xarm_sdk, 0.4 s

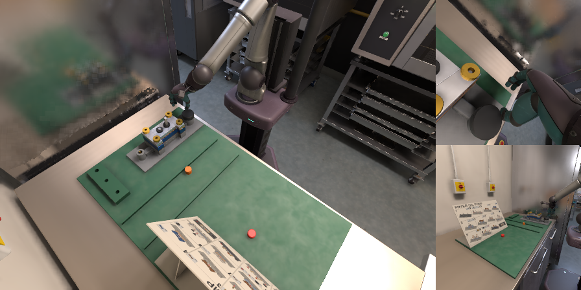R 352 -172 77, 0 1 -100, 16 -99 -1, 49, tips 12 23 123, 24 87 125, 6 88 126, -10 40 66, -22 39 59. Base. Camera 848 450 817, -47 -38 -79, -65 76 2
arm.set_servo_cartesian([352.4, -172.4, 77.4, -179.7, 0.0, 9.1])
arm.set_gripper_position(434)
arm.move_thumb(11.9, 23.4, 122.8)
arm.move_index(23.6, 87.3, 125.5)
arm.move_middle(6.1, 87.7, 125.6)
arm.move_ring(-9.8, 39.9, 65.8)
arm.move_little(-21.5, 39.4, 59.2)
base.move(0.0, 0.0, 0.0)

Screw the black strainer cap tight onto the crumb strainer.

arm.set_servo_cartesian([365.8, -128.4, 74.9, -179.9, 0.2, 9.7])
arm.set_gripper_position(654)
arm.move_thumb(8.3, -1.8, 123.3)
arm.move_index(23.6, 88.0, 125.4)
arm.move_middle(6.0, 88.1, 125.6)
arm.move_ring(-9.8, 39.9, 66.0)
arm.move_little(-21.4, 39.4, 59.2)
base.move(-0.3, 0.2, 0.0)
